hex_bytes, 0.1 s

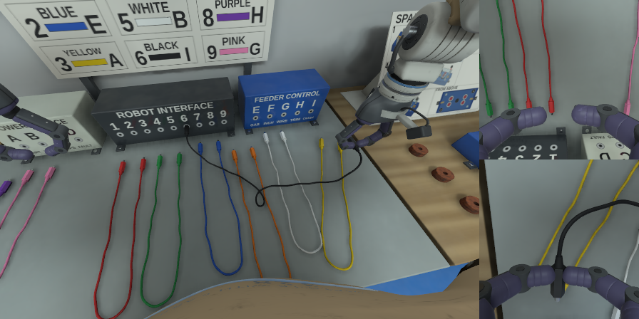R 270 330 282, 0 100 1, -98 0 -18, 6, tips 0 -11 129, 0 11 130. L -325 239 185, 0 100 0, -98 0 -18, 22, tips 0 19 130, 0 -19 130. Base. Camera 415, 0 80 60, 100 0 0

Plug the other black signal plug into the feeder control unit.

72181C839800800800FFF8008008008008008008078027FE800800800D39800800800800800800801805803
